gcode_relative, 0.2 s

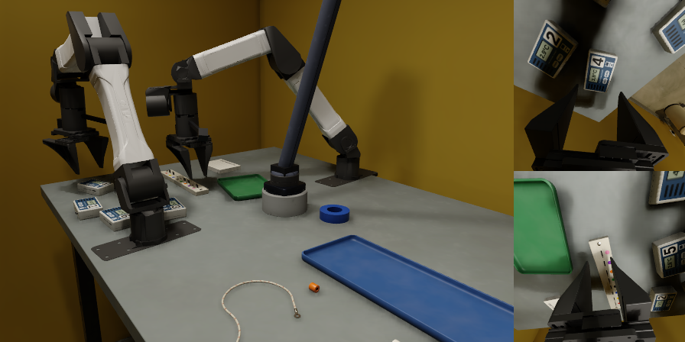R 233 73 48, 0 -2 -100, 16 99 -2, 36. L 422 271 65, 4 3 -100, -32 95 1, 69. Camera -649 635 346, 73 -63 -27, -65 -76 -1

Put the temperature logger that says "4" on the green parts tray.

T1 G91 G1 X-2.3 Y1.0 Z-6.9 A0.8 B0.7 C1.3 S36.0
